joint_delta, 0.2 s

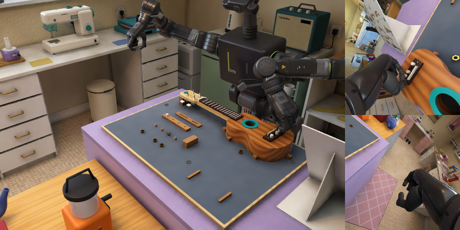R joints 121 81 -73 114 -91 92 -148, 424 -386 180, 0 0 -100, 100 0 0, 10, tips 18 29 107, 18 65 107, 6 44 74, -10 40 66, -22 39 59. L joints 152 67 -129 120 80 -114 105, 384 419 93, -21 8 -97, -35 -94 0, 0, tips 17 -40 106, 19 -51 108, 6 -44 71, -10 -40 62, -21 -39 56. Torso joints 166. Base. Camera 1245 870 686, -55 -66 -51, -77 64 -1

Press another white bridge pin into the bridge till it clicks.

R500500500500500500500501t500500499i500500500m500500500r500500500l500500499 L499502499501498501500500t500498499i500502499m500500498r500499499l500500499 B500500500
